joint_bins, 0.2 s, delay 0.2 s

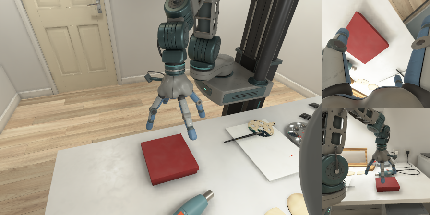R joints -29 -14 5 119 -12 49 -129, 426 348 893, -1 17 -98, -100 -1 1, 160, tips 0 -94 157, 124 0 139, 0 94 157, -124 0 139. Torso joints 513. Camera 604 783 1287, -22 -77 -59, -96 28 -1

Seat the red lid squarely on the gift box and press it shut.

129 127 120 134 127 130 129 255 128 128 128 128 128 128 128 128 128 128 128 128 128
